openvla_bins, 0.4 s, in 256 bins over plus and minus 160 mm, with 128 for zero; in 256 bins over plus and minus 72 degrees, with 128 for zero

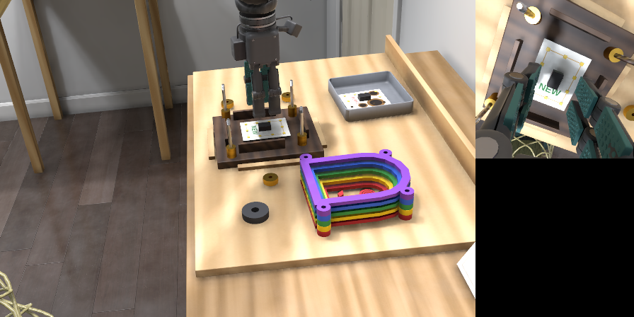R 48 -109 1164, 8 84 54, 21 51 -83, 42. Camera 640, -8 -84 -54

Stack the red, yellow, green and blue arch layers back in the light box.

134 113 90 125 98 108 96
